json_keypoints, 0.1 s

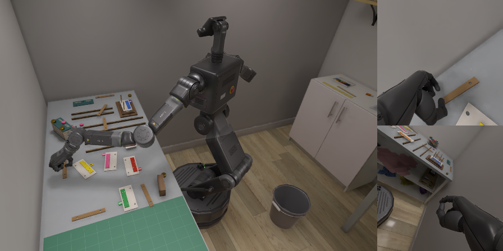R 328 -380 967, 0 0 -100, 65 76 0, 0, tips 33 78 94, 29 110 121, 6 40 64, -10 38 58, -22 38 54. L 342 790 859, 1 1 -100, -51 -86 -2, 9, tips 17 -30 107, 18 -64 107, 6 -43 74, -10 -40 66, -21 -40 60. Base. Camera -623 1118 1811, 45 -66 -61, -80 -60 6
{"right": {"points": [328.3, -379.5, 1087.4, 321.3, -387.2, 967.4, 334.2, -371.9, 967.4], "thumb": [32.9, 77.8, 94.5], "index": [28.8, 109.8, 121.3], "middle": [5.6, 40.3, 63.7], "ring": [-9.5, 38.0, 58.4], "little": [-22.0, 37.7, 54.3]}, "left": {"points": [341.2, 788.4, 978.5, 335.1, 777.8, 858.3, 349.6, 802.4, 858.8], "thumb": [17.1, -30.1, 106.5], "index": [17.8, -64.2, 107.5], "middle": [5.9, -43.2, 74.4], "ring": [-9.8, -40.1, 66.2], "little": [-20.9, -39.5, 60.0]}, "base": [0.0, 0.0, 0.000]}

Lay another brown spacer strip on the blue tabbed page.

{"right": {"points": [328.2, -379.4, 1087.5, 321.2, -387.0, 967.5, 334.1, -371.8, 967.5], "thumb": [32.6, 78.3, 94.9], "index": [29.0, 110.2, 121.7], "middle": [5.6, 39.5, 64.4], "ring": [-9.6, 38.0, 58.3], "little": [-21.7, 37.9, 54.6]}, "left": {"points": [342.6, 787.2, 978.4, 336.4, 776.1, 858.2, 351.4, 801.6, 858.7], "thumb": [17.1, -28.6, 106.5], "index": [17.3, -65.7, 107.5], "middle": [6.3, -43.3, 74.3], "ring": [-9.9, -39.6, 66.1], "little": [-20.6, -39.5, 60.1]}}
